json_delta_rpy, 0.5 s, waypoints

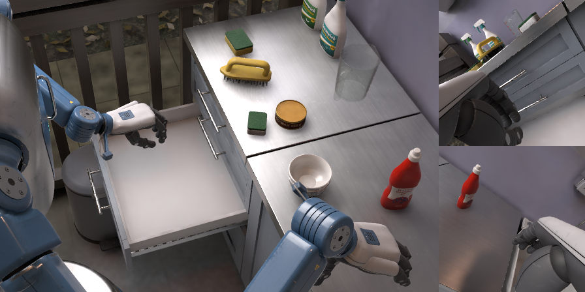R 741 -416 631, 0 0 -100, 100 0 0, 136, tips 21 -15 175, 30 148 177, 6 149 178, -18 150 173, -40 147 146. L 457 329 281, 40 12 -91, -88 -24 -42, 10, tips 21 -51 175, 30 -81 177, 6 -84 177, -18 -85 173, -39 -88 155. Camera 268 -925 1748, 20 62 -76, 96 -26 4

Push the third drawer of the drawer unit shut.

{"right": {"position": {"x": -0.2, "y": -0.3, "z": 0.1}, "rotation": {"roll": -0.1, "pitch": -0.1, "yaw": 0.0}}, "left": {"position": {"x": -104.2, "y": 7.2, "z": -69.8}, "rotation": {"roll": 1.4, "pitch": -6.2, "yaw": 3.2}, "grip": 0.11, "thumb": {"thumb_x": -0.2, "thumb_y": 2.7, "thumb_z": 1.5}, "index": {"index_x": 0.0, "index_y": -3.3, "index_z": 1.1}, "middle": {"middle_x": -1.0, "middle_y": -1.4, "middle_z": 0.6}, "ring": {"ring_x": 0.0, "ring_y": 0.1, "ring_z": 0.0}, "little": {"little_x": 0.0, "little_y": 0.1, "little_z": 0.0}}}
